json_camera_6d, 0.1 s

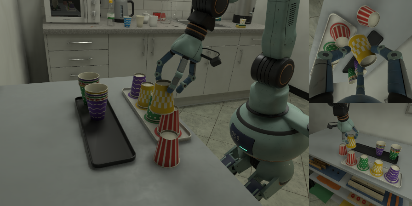R 46 -51 719, -41 88 23, -79 -22 -57, 56, tips 0 -35 147, 32 18 147, -32 18 147. Base. Camera 1306, 7 -89 -44
{"arm": {"position": [0.046, -0.051, 0.719], "rotation": [0.454, 0.421, -0.785, -0.790, -0.217, -0.573], "gripper": 0.056, "thumb": [0.000, -0.035, 0.147], "index": [0.032, 0.018, 0.147], "middle": [-0.032, 0.018, 0.147]}, "base": [0.000, 0.000, 0.000]}

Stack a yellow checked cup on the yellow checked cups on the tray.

{"arm": {"position": [0.036, -0.075, 0.766], "rotation": [0.366, 0.444, -0.818, -0.825, -0.252, -0.506], "gripper": 0.041, "thumb": [0.000, -0.035, 0.147], "index": [0.028, 0.018, 0.147], "middle": [-0.028, 0.017, 0.147]}, "base": [0.000, 0.000, 0.000]}
